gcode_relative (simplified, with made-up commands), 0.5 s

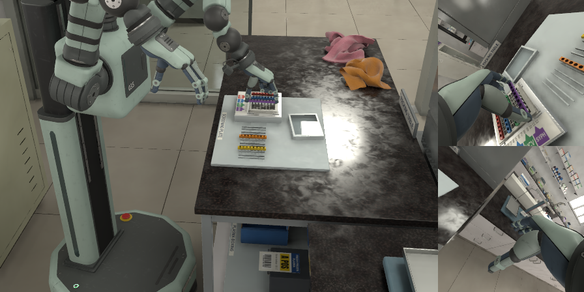R 425 -394 348, 0 0 -100, 100 0 0, 81, tips 13 -10 103, 18 89 104, 3 90 105, -11 90 102. L 463 131 77, 1 0 -100, -98 -21 -1, 51, tips 13 4 104, 13 -82 105, 5 -36 58, -8 -34 51. Base. Camera 781 -1226 797, -27 80 -54, 95 31 -1

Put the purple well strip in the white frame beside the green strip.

T1 G91 G1 X0.3 Y0.0 Z-0.1
T2 G91 G1 X1.8 Y15.1 Z-11.5 A0.0 B0.0 C0.0 S36.2
